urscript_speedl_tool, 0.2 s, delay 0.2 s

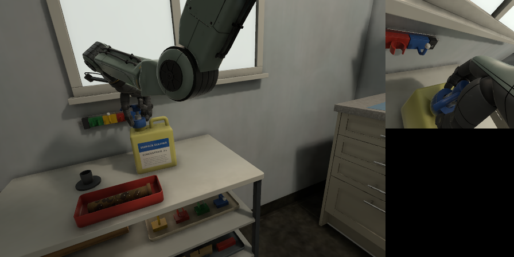R -231 198 728, 0 100 0, 51 0 86, 50, tips 21 21 149, 31 90 150, 8 89 150, -14 51 67. Camera 414, -3 33 94, 100 8 0

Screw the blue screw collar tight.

speedl(in_tool([-0.002, 0.003, 0.000, 0.01, -0.01, -1.27]), a=5)
rq_move(121)
set_thumb([-0.001, -0.021, 0.000])
set_index([0.000, 0.017, 0.000])
set_middle([0.000, 0.025, 0.001])
set_ring([0.000, -0.005, 0.030])
